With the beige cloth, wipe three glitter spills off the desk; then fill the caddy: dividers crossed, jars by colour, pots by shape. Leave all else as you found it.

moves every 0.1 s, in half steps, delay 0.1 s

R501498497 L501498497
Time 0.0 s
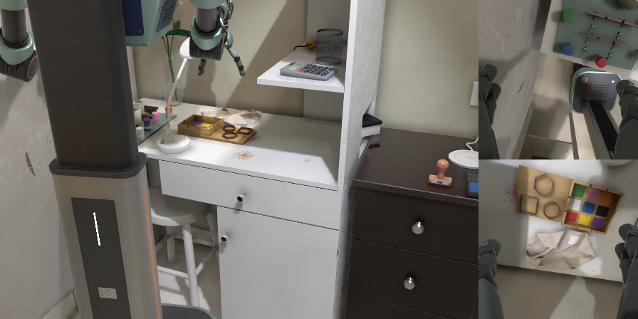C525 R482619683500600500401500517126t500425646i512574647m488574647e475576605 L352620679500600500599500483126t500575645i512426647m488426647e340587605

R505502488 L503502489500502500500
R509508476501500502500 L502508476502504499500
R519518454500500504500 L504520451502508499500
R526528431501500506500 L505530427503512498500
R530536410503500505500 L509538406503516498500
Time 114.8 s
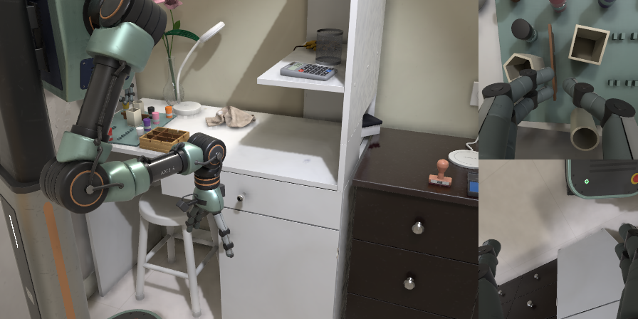C525 R477674508500600500436500577126t500425646i512574647m488574647e421606453 L387654717530595501466512407009t500514645i512487647m488488647e342583643

L490520511499490498500
L497512502
hold
hold
hold
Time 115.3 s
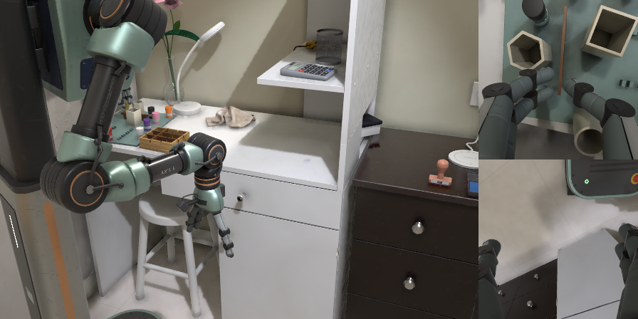C525 R477674508500600500436500577126t500425646i512574647m488574647e421606453 L385658720531595502473511404009t500514645i512487647m488488647e345585644

hold
hold
hold
L500496496
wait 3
L501512497
L502526499
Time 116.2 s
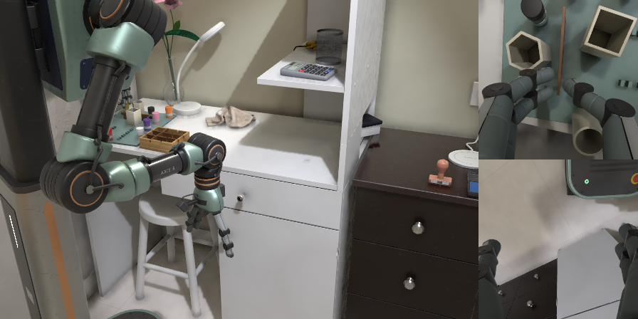C525 R477674508500600500436500577126t500425646i512574647m488574647e421606453 L385658719531595502473511404009t500514645i512487647m488488647e345585644

L502538499
L500536500t500496500i500504500m500504500
L501532497t500495500i500505500m500505500
L501520497t500495500i500505500m500505500
L501510497t500495500i500506500m500506500
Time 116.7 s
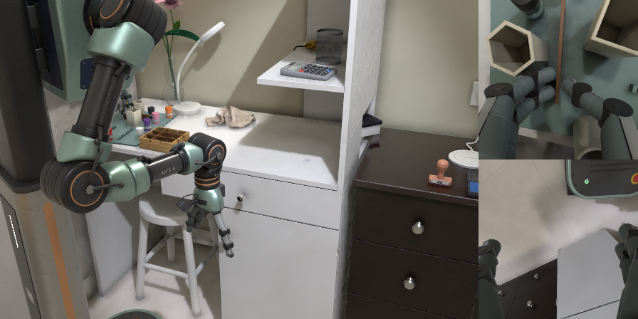C525 R477674508500600500436500577126t500425646i512574647m488574647e421606453 L385667719531595502473511404002t500510646i512491647m488491647e351588644

Lt500495498i500505498m500504498
L499498498t500484492i500513494m500512494
Lt500475484i500520489m500519489
Lt500473482i500521488m500521488
Lt500473483i500522488m500522488
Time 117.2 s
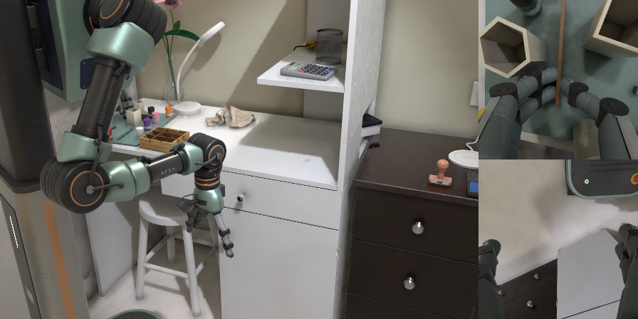C525 R477674508500600500436500577126t500425646i512574647m488574647e421606453 L385668719531595502473511404000t500507645i512493647m488493646e351588644

hold
hold
L499482498
L499466498
L501446497
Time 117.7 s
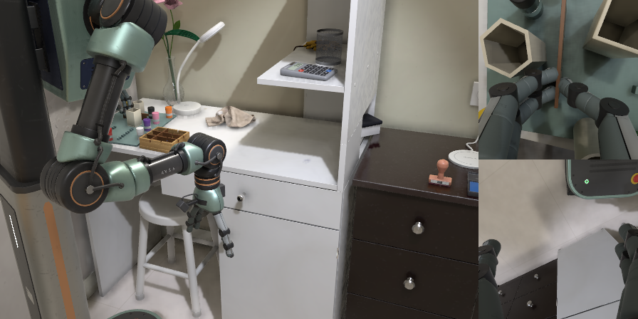C525 R477674508500600500436500577126t500425646i512574647m488574647e421606453 L385665720531595503473511404000t500507645i512493646m488493646e349587644

L509438492
L528438484502500499500
L548446471502498496500
L569458456502498496500
L580468448502498496500
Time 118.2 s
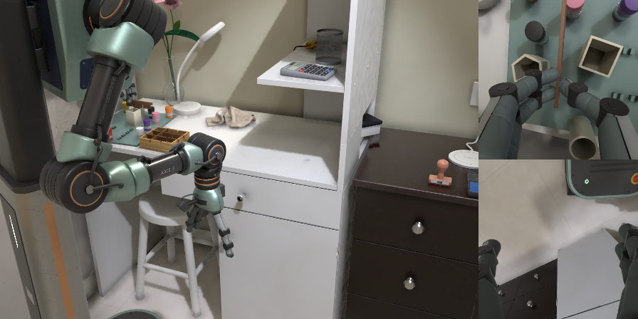C525 R477674508500600500436500577126t500425646i512574647m488574647e421606453 L394652715532595504474513404000t500507645i512493647m488493646e340584642

L586482442
L586498437501500497500
L583516437
L580532439
L577548445498502501500
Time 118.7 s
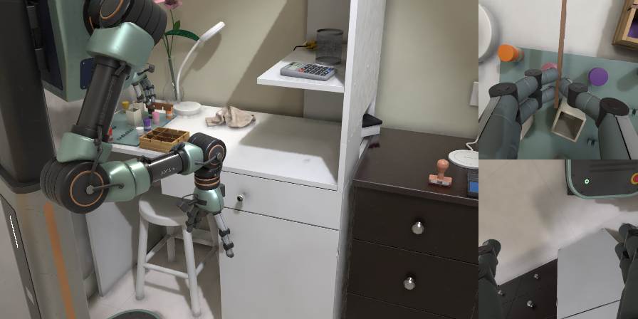C525 R477674508500600500436500577126t500425646i512574647m488574647e421606453 L416653700534594505474515404000t500507645i512493647m488493646e345594636

L571558451497502502500
L564562459498502504500
L552558467
L532546479t500474484i500523487
L513532490
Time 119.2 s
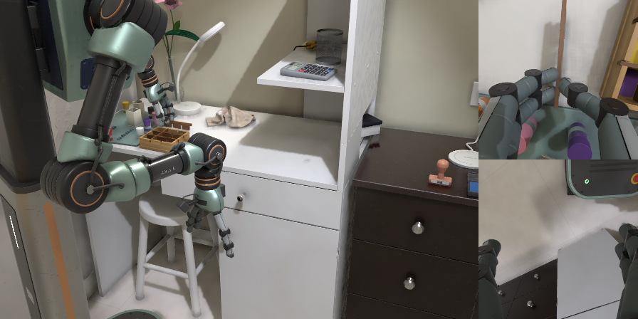C525 R478675508500600500436500577126t500425646i512574647m488574647e421606453 L432669690532595503473512405000t500507645i512493646m488493646e361606628

L502516496500500500500
hold
L499502498
hold
hold
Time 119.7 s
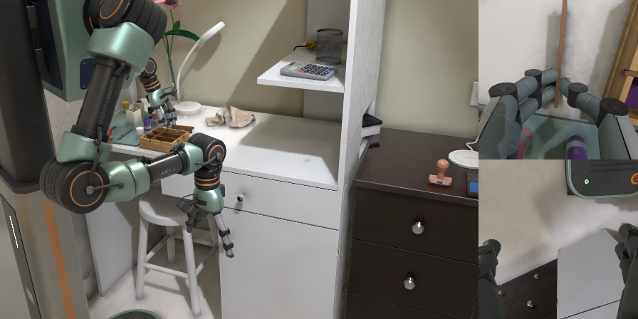C525 R477675508500600500436500577126t500425646i512574647m488574647e421606453 L432670690532595503473512405000t500507645i512493646m488493646e362606628

Lt500480489i500517491m500517491
Lt500493497i500506498m500506498
Lt500501500i500499500m500499500
Lt500502500i500498500m500498500
Lt500503500i500498500m500497500
Lt500504500i500497500m500496500
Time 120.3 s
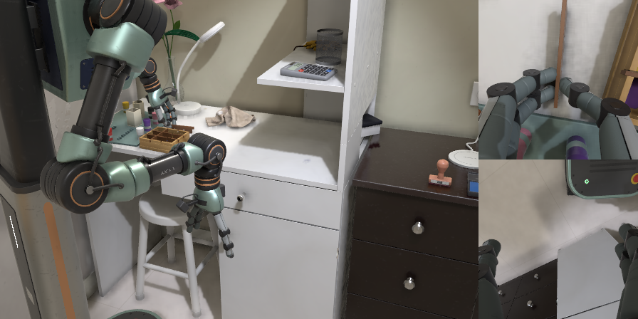C525 R477675508500600500436500577126t500425646i512574647m488574647e421606453 L432671690532595503473512405003t500510645i512490647m488490647e363606628

Lt500506500i500495500m500496500
Lt500504501i500496500
hold
Lt500501500
hold
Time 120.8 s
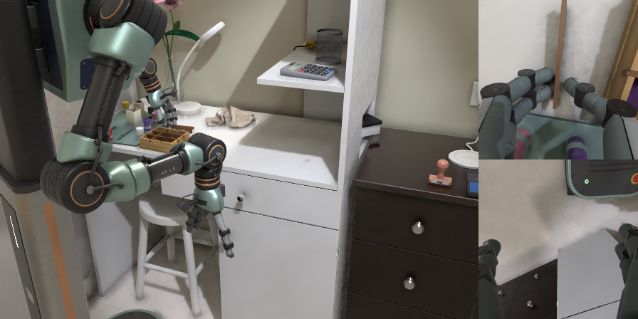C525 R477674508500600500436500577126t500425646i512574647m488574647e421606453 L432671690532595503473512405012t500515646i512486647m488486647e363606628

L505496497503500505500
L510494494503500510500
L522492489504500519500
L529490490508500525500
L534490487510500529500
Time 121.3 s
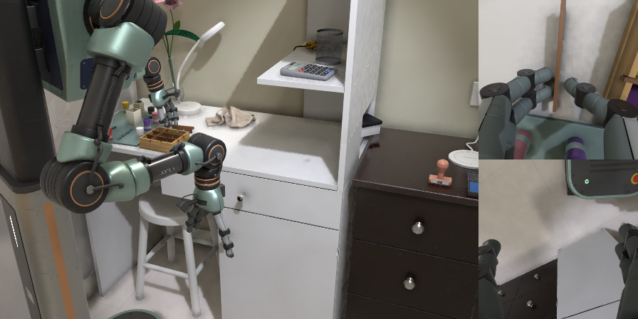C525 R477674508500600500436500577126t500425646i512574647m488574647e421606453 L434670689523597505472512405013t500516645i512485647m488486647e371608626

L532490488509498527500
L526490489506498522500
L516492493504500514500
L507494496502500508500
hold
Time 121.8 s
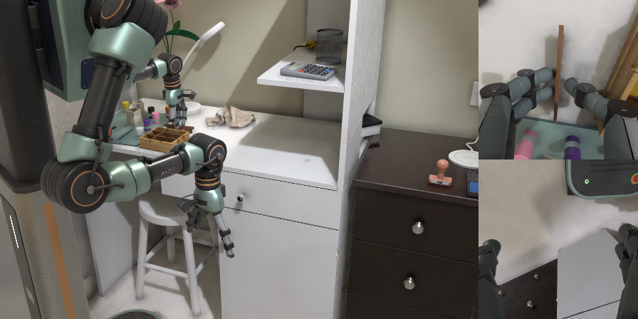C525 R478675508500600500436500577126t500425646i512574647m488574647e421606453 L441669687504599511470512405013t500516645i512485647m488486647e384609623

hold
hold
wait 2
L497500499
hold
L497500499
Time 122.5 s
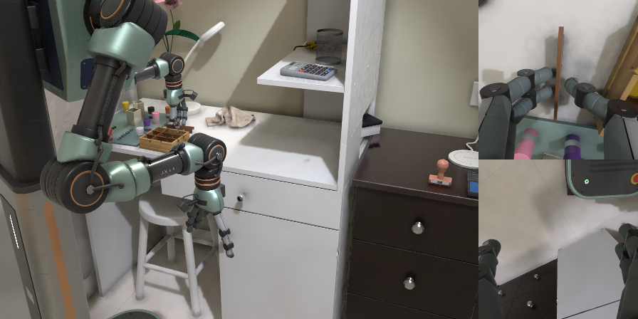C525 R477675508500600500436500577126t500425646i512574647m488574647e421606453 L441669687503599511470512405013t500516645i512485647m488486647e384609623

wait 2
L500500500t500496500i500505500m500505500
L500500500500502500500m500506500
L502500499t500496501i500505500m500506500
Lt500496500i500506499m500506499
L499498498t500495500i500506500m500505500
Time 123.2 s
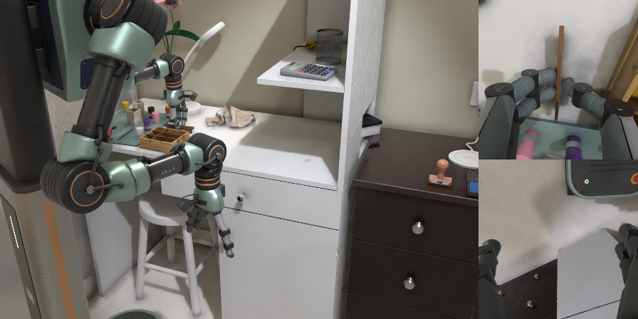C525 R477675508500600500436500577126t500425646i512574647m488574647e421606453 L441669687503599511469512406003t500511646i512491647m488492647e384609623

Lt500499500i500501500m500501500
Lt500489494i500507496m500509496
Lt500478488i500515492m500517491
Lt500472482i500521488m500522487
hold
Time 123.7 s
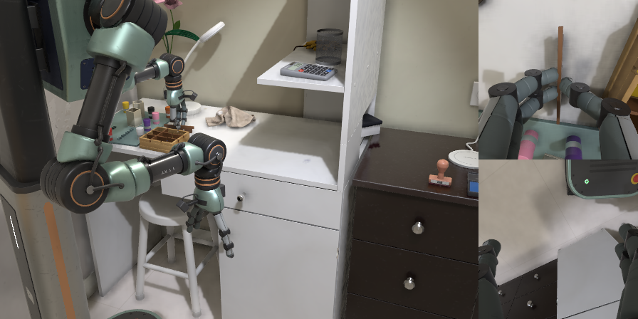C525 R477675508500600500436500577126t500425646i512574647m488574647e421606453 L441669687503599511469512406000t500508645i512493646m488494646e384609623

L499496498t500474484i500521489m500522488
L499486498
L499474498
L500468496500506500500
L498472492498514501500
